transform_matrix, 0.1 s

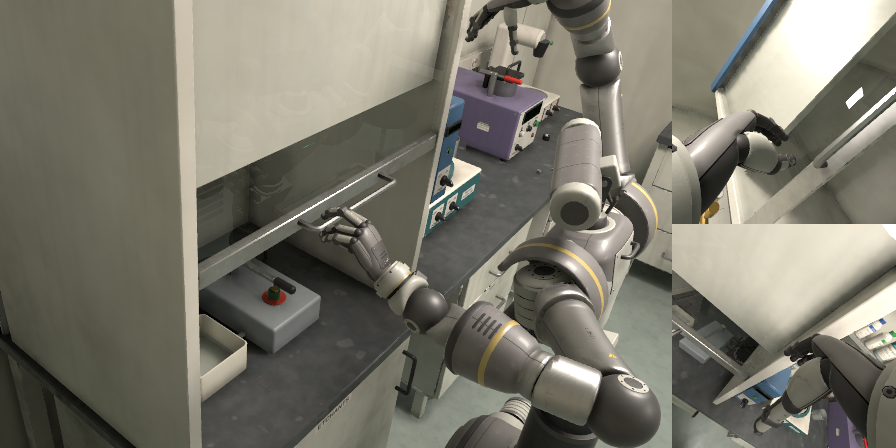R 430 -33 736, 0 0 -100, 100 0 0, 81, tips 13 -10 103, 18 89 104, 3 90 105, -11 90 102, -24 88 86. L 433 455 511, 98 10 -19, -20 2 -98, 24, tips 13 -34 105, 17 -70 105, 4 -71 105, -10 -42 103, -23 -44 92. Camera -70 1201 1111, 46 -70 -54, -79 -60 10
right matrix: 0.001 1.000 -0.001 0.430 1.000 -0.001 0.000 -0.033 0.000 -0.001 -1.000 0.736; gripper: 0.081; thumb: 0.013 -0.010 0.103; index: 0.018 0.089 0.104; middle: 0.003 0.090 0.105; ring: -0.011 0.090 0.102; little: -0.024 0.088 0.086
left matrix: 0.097 -0.198 0.976 0.433 -0.995 0.018 0.102 0.455 -0.037 -0.980 -0.195 0.511; gripper: 0.024; thumb: 0.013 -0.034 0.105; index: 0.017 -0.070 0.105; middle: 0.004 -0.071 0.105; ring: -0.010 -0.042 0.103; little: -0.023 -0.044 0.092

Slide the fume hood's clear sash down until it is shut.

right matrix: 0.001 1.000 -0.001 0.431 1.000 -0.001 0.001 -0.033 0.001 -0.001 -1.000 0.736
left matrix: 0.031 -0.311 0.950 0.452 -0.999 0.031 0.043 0.428 -0.043 -0.950 -0.309 0.526; gripper: 0.019; thumb: 0.013 -0.038 0.103; index: 0.017 -0.066 0.105; middle: 0.004 -0.069 0.105; ring: -0.010 -0.064 0.103; little: -0.023 -0.066 0.092
